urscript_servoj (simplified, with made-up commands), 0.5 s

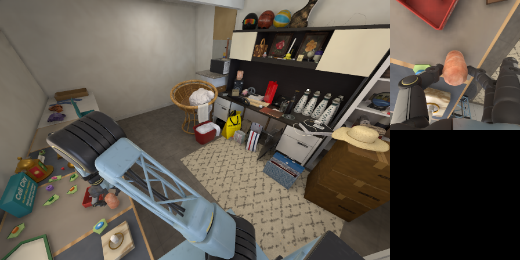R joints -43 45 -10 96 11 40 93, 633 411 81, -1 0 -100, 41 -91 0, 49, tips 0 -37 175, 30 112 167, 0 36 178, -30 112 167. Torso joints 525. Base. Camera 17 160 893, 70 -41 -58, -50 -87 0
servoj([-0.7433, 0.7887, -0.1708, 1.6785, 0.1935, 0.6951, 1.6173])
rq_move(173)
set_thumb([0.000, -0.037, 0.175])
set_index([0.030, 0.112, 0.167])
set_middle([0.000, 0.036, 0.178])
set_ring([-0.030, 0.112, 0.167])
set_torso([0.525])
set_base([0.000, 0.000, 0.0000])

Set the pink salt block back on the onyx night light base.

servoj([-0.7815, 0.6578, -0.1956, 1.7229, 0.1740, 0.7797, 1.6466])
rq_move(197)
set_thumb([0.000, -0.010, 0.167])
set_index([0.030, 0.110, 0.169])
set_middle([0.000, -0.005, 0.163])
set_ring([-0.030, 0.110, 0.169])
set_base([0.000, 0.000, -0.0003])
